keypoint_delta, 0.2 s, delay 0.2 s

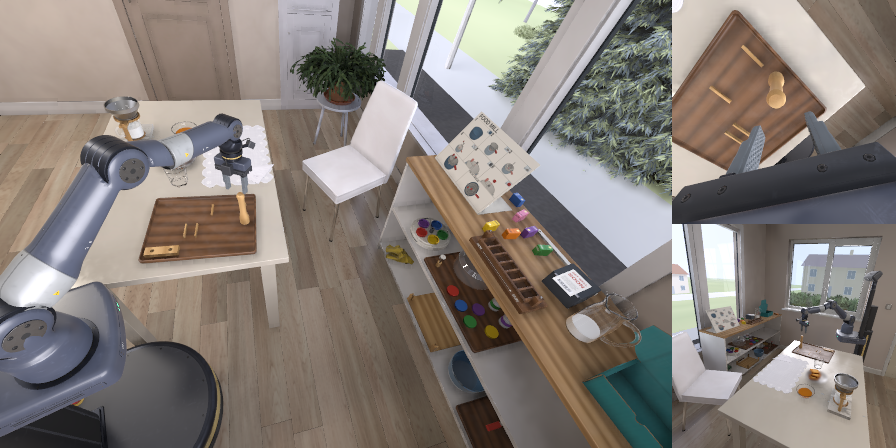R -272 733 790, 0 100 -10, 96 -3 -29, 54. Base. Camera 942, 8 74 66, 99 -11 0

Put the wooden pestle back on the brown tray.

R485463418503500520496501501
